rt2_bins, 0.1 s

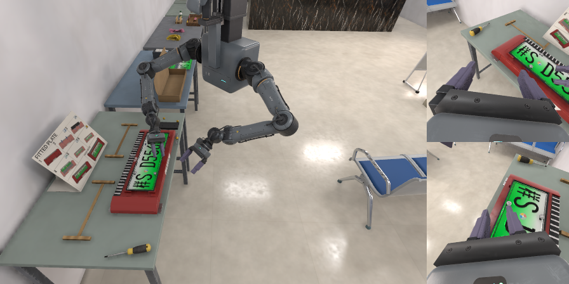R 554 17 140, 38 71 -59, 92 -28 26, 37. L 515 237 196, 84 -9 -53, -10 -99 1, 94. Base. Camera 1020 943 1100, -53 -54 -66, -72 69 1

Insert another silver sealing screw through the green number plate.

0 112 118 129 109 124 139 155 128 128 128 128 128 128 0 128 128 128
